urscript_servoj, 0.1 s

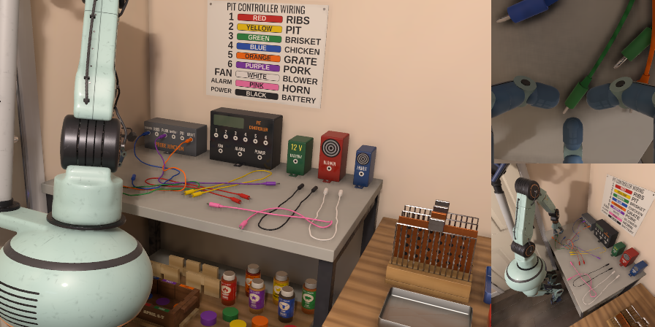R joints -37 15 126 -11 32 -114, 281 231 27, 0 0 -100, -94 34 0, 26, tips 0 -21 133, 18 11 132, -18 10 132. Torso joints 236. Base. Camera -882 -749 529, 87 39 -30, 42 -91 4
servoj([-0.6542, 0.2541, 2.1989, -0.1907, 0.5647, -1.9849])
rq_move(208)
set_thumb([0.000, -0.021, 0.133])
set_index([0.018, 0.011, 0.132])
set_middle([-0.018, 0.010, 0.132])
set_torso([0.236])
set_base([0.000, 0.000, 0.0000])

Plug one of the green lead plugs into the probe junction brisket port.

servoj([-0.6659, 0.2519, 2.2329, -0.1951, 0.5326, -1.9704])
set_thumb([0.000, -0.022, 0.132])
set_middle([-0.018, 0.011, 0.132])
set_base([0.000, 0.000, -0.0001])
